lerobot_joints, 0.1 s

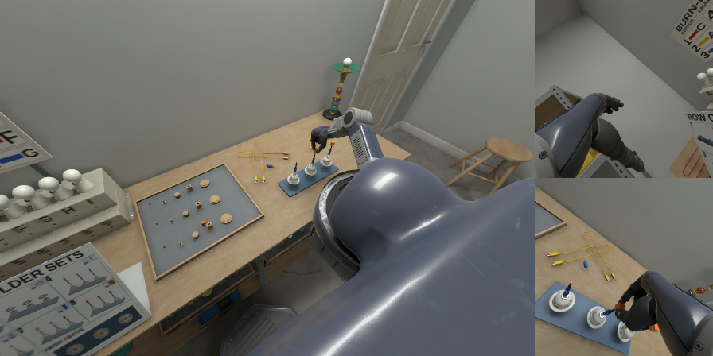R joints 92 54 -54 70 61 -70 -28, 403 -635 184, 3 -1 -100, 97 -23 3, 0, tips 15 35 124, 17 55 125, 7 45 63, -10 43 56, -22 42 50. L joints 82 27 -73 134 -40 -82 33, 398 457 393, 34 71 -62, -45 -46 -77, 96, tips 15 12 123, 21 -106 124, 4 -106 125, -13 -107 122, -28 -104 102. Torso joints 610. Base. Head -43 49. Camera 89 -54 718, 48 -45 -76, -68 -73 0
{"right_j1.pos": 92.3, "right_j2.pos": 54.3, "right_j3.pos": -53.7, "right_j4.pos": 70.4, "right_j5.pos": 60.7, "right_j6.pos": -70.2, "right_j7.pos": -28.2, "right_grip.pos": 0, "right_thumb_x.pos": 15.1, "right_thumb_y.pos": 35.0, "right_thumb_z.pos": 123.9, "right_index_x.pos": 16.5, "right_index_y.pos": 55.2, "right_index_z.pos": 125.1, "right_middle_x.pos": 6.5, "right_middle_y.pos": 44.6, "right_middle_z.pos": 62.9, "right_ring_x.pos": -10.0, "right_ring_y.pos": 43.4, "right_ring_z.pos": 55.7, "right_little_x.pos": -21.8, "right_little_y.pos": 41.7, "right_little_z.pos": 50.4, "left_j1.pos": 81.9, "left_j2.pos": 27.2, "left_j3.pos": -72.7, "left_j4.pos": 134.2, "left_j5.pos": -39.6, "left_j6.pos": -81.7, "left_j7.pos": 33.5, "left_grip.pos": 100, "left_thumb_x.pos": 15.0, "left_thumb_y.pos": 12.0, "left_thumb_z.pos": 123.1, "left_index_x.pos": 21.1, "left_index_y.pos": -105.7, "left_index_z.pos": 124.2, "left_middle_x.pos": 4.0, "left_middle_y.pos": -106.2, "left_middle_z.pos": 125.3, "left_ring_x.pos": -12.5, "left_ring_y.pos": -106.9, "left_ring_z.pos": 121.5, "left_little_x.pos": -28.1, "left_little_y.pos": -104.4, "left_little_z.pos": 102.2, "t1.pos": 610.2, "forward.pos": 0.0, "left.pos": 0.0, "turn_left.pos": 0.0, "pan.pos": -43.0, "tilt.pos": 49.1}

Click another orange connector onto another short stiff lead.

{"right_j1.pos": 92.0, "right_j2.pos": 54.1, "right_j3.pos": -53.7, "right_j4.pos": 69.8, "right_j5.pos": 60.6, "right_j6.pos": -69.7, "right_j7.pos": -28.6, "right_grip.pos": 0, "right_thumb_x.pos": 20.3, "right_thumb_y.pos": 65.0, "right_thumb_z.pos": 110.7, "right_index_x.pos": 21.4, "right_index_y.pos": 27.1, "right_index_z.pos": 110.2, "right_middle_x.pos": 6.5, "right_middle_y.pos": 44.5, "right_middle_z.pos": 62.7, "right_ring_x.pos": -10.1, "right_ring_y.pos": 43.7, "right_ring_z.pos": 55.6, "right_little_x.pos": -21.1, "right_little_y.pos": 40.9, "right_little_z.pos": 51.1, "left_j1.pos": 82.0, "left_j2.pos": 27.2, "left_j3.pos": -72.7, "left_j4.pos": 134.2, "left_j5.pos": -39.6, "left_j6.pos": -81.7, "left_j7.pos": 33.5, "left_grip.pos": 100, "left_thumb_x.pos": 15.0, "left_thumb_y.pos": 12.0, "left_thumb_z.pos": 123.1, "left_index_x.pos": 21.1, "left_index_y.pos": -105.7, "left_index_z.pos": 124.2, "left_middle_x.pos": 4.0, "left_middle_y.pos": -106.2, "left_middle_z.pos": 125.3, "left_ring_x.pos": -12.5, "left_ring_y.pos": -106.9, "left_ring_z.pos": 121.5, "left_little_x.pos": -28.1, "left_little_y.pos": -104.4, "left_little_z.pos": 102.2, "t1.pos": 610.2, "forward.pos": -0.1, "left.pos": -0.1, "turn_left.pos": 0.0, "pan.pos": -43.1, "tilt.pos": 49.1}
